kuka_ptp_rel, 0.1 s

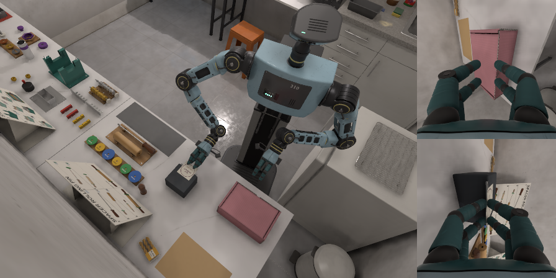R joints 17 55 -85 108 -55 -77 122, 416 -266 80, 95 -20 -26, 25 -5 97, 0, tips 19 -6 131, 19 8 131, -19 8 132, -19 -7 132. L joints -11 29 -54 133 -32 -67 51, 363 50 157, 78 -18 -60, -59 13 -80, 22, tips 19 20 131, 19 -17 132, -19 -17 131, -19 23 131. Torso joints 811. Base. Camera 953 -18 1253, -51 -17 -84, -42 91 7

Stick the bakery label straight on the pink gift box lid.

R: SET_thumb({thumb_x 0.0, thumb_y 2.7, thumb_z -0.8})
R: SET_index({index_x 0.0, index_y -4.9, index_z -1.6})
R: SET_middle({middle_x 0.0, middle_y -5.4, middle_z -2.3})
R: SET_ring({ring_x 0.0, ring_y 4.5, ring_z -1.9})
L: GRIP(19.0)
L: SET_thumb({thumb_x 0.0, thumb_y -1.5, thumb_z 0.0})
L: SET_ring({ring_x 0.0, ring_y -3.5, ring_z 0.0})
